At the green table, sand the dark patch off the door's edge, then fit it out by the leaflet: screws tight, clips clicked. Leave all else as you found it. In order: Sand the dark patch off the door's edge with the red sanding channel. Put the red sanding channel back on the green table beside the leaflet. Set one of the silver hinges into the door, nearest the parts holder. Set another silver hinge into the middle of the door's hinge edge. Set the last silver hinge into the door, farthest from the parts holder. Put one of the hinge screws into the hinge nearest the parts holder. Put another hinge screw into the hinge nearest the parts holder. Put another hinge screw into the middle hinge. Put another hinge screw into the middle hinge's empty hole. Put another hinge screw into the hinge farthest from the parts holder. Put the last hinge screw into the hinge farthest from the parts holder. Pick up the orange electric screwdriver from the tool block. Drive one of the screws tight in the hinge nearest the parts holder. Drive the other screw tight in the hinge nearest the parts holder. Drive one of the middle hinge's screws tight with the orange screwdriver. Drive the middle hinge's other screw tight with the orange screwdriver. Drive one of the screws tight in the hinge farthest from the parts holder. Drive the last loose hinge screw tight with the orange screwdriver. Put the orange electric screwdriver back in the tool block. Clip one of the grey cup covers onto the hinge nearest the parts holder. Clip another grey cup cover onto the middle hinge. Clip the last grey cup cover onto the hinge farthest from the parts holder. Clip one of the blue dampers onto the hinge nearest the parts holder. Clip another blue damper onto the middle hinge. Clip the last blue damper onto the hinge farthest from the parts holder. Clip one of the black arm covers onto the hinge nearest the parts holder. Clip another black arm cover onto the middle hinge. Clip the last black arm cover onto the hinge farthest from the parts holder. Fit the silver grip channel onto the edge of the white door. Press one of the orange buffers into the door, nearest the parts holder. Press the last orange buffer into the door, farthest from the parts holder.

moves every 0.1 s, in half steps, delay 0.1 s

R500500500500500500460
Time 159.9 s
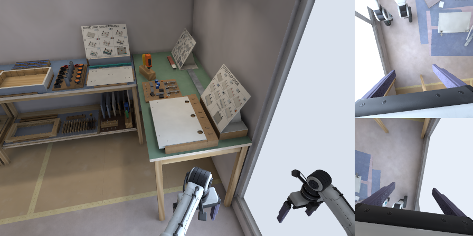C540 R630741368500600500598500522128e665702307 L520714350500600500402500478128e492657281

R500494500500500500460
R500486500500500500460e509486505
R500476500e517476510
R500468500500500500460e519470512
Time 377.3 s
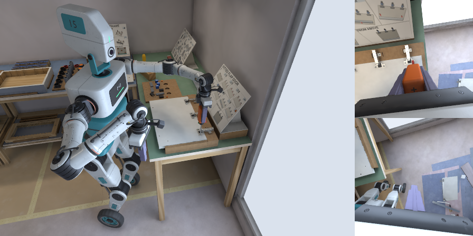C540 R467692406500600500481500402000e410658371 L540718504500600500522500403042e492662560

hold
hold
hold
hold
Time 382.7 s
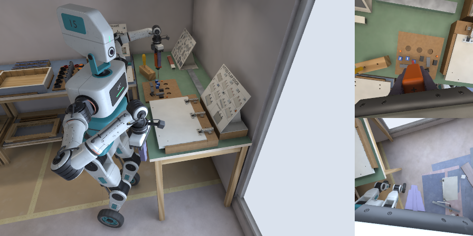C540 R467693406500600500481500402000e410658371 L462707663500600499550500413042e393652638

L453504591502496500500
L453504591502496500500
L453504591502496502500
L455504591502494502500
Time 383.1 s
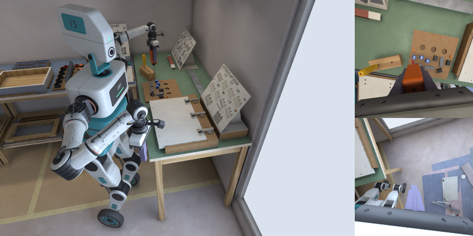C540 R467693406500600500481500402000e410658371 L452708684500600499553499415042e394652639

L457502591e539508510
L461502585502496500500
L467506570
L479514545502498502500
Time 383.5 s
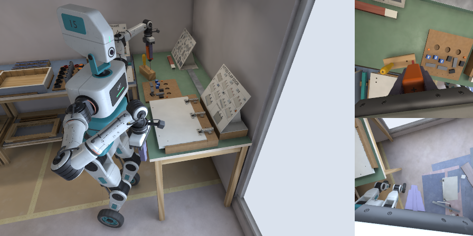C540 R467693407500600500481500402000e410658371 L441709705500600499556499417042e404653641

L490518523
L497512508
hold
hold
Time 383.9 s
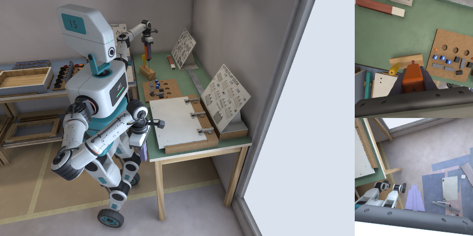C540 R467693407500600500481500402000e410658371 L440712708499600500556500417042e407654641

hold
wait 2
L502498500
hold
L502498498
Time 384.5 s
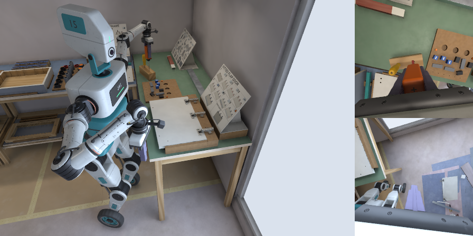C540 R467693406500600500481500402000e410658371 L440712708500600500556500417042e407654641

L500498498
hold
hold
L498502500
